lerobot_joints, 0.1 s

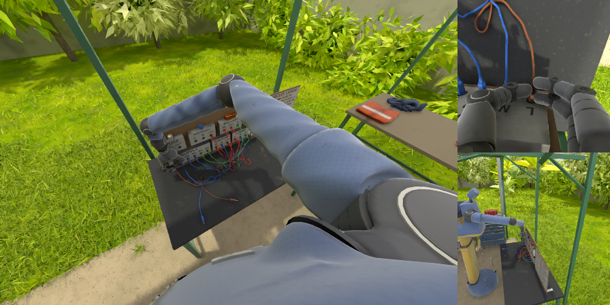R joints 84 7 -113 76 -68 -5 64, 806 60 90, 6 -7 -100, -11 99 -8, 1, tips 0 -14 160, 15 8 161, -15 11 162. Torso joints 919. Base. Head -23 49. Camera 130 -34 912, 60 -26 -76, -40 -92 0
{"j1.pos": 83.7, "j2.pos": 6.9, "j3.pos": -113.3, "j4.pos": 76.4, "j5.pos": -68.0, "j6.pos": -5.3, "j7.pos": 64.4, "grip.pos": 1, "thumb_x.pos": 0.0, "thumb_y.pos": -14.4, "thumb_z.pos": 159.8, "index_x.pos": 15.2, "index_y.pos": 7.8, "index_z.pos": 160.7, "middle_x.pos": -15.2, "middle_y.pos": 10.6, "middle_z.pos": 161.7, "t1.pos": 919.4, "forward.pos": 0.0, "left.pos": 0.0, "turn_left.pos": 0.0, "pan.pos": -23.3, "tilt.pos": 48.8}

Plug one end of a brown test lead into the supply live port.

{"j1.pos": 83.8, "j2.pos": 6.5, "j3.pos": -113.3, "j4.pos": 75.6, "j5.pos": -68.3, "j6.pos": -5.2, "j7.pos": 64.5, "grip.pos": 0, "thumb_x.pos": 0.0, "thumb_y.pos": 8.6, "thumb_z.pos": 142.7, "index_x.pos": 15.2, "index_y.pos": -10.1, "index_z.pos": 148.6, "middle_x.pos": -15.2, "middle_y.pos": -10.4, "middle_z.pos": 148.6, "t1.pos": 919.4, "forward.pos": 0.2, "left.pos": 0.1, "turn_left.pos": 0.0, "pan.pos": -23.2, "tilt.pos": 48.8}
